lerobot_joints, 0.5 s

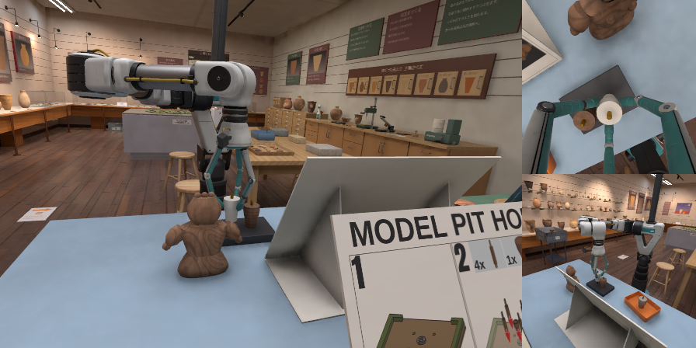R joints 103 42 -93 90 -86 91 28, 580 -154 87, 0 1 -100, -94 -34 0, 35, tips 0 -24 199, 21 13 199, -20 12 199. Torso joints 256. Base. Camera 1210 -425 349, -85 47 -26, 47 88 6
{"j1.pos": 103.0, "j2.pos": 42.3, "j3.pos": -93.2, "j4.pos": 89.9, "j5.pos": -85.6, "j6.pos": 90.6, "j7.pos": 27.5, "grip.pos": 20, "thumb_x.pos": 0.0, "thumb_y.pos": -23.8, "thumb_z.pos": 199.0, "index_x.pos": 21.2, "index_y.pos": 12.8, "index_z.pos": 199.4, "middle_x.pos": -20.3, "middle_y.pos": 12.0, "middle_z.pos": 199.0, "t1.pos": 256.1, "forward.pos": 0.0, "left.pos": 0.0, "turn_left.pos": 0.0}

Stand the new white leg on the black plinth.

{"j1.pos": 102.0, "j2.pos": 42.4, "j3.pos": -93.5, "j4.pos": 90.1, "j5.pos": -86.3, "j6.pos": 89.6, "j7.pos": 27.6, "grip.pos": 12, "thumb_x.pos": 0.0, "thumb_y.pos": -10.3, "thumb_z.pos": 195.3, "index_x.pos": 2.5, "index_y.pos": 0.6, "index_z.pos": 192.6, "middle_x.pos": -4.1, "middle_y.pos": 2.4, "middle_z.pos": 193.1, "t1.pos": 256.1, "forward.pos": 0.0, "left.pos": 0.1, "turn_left.pos": 0.0}
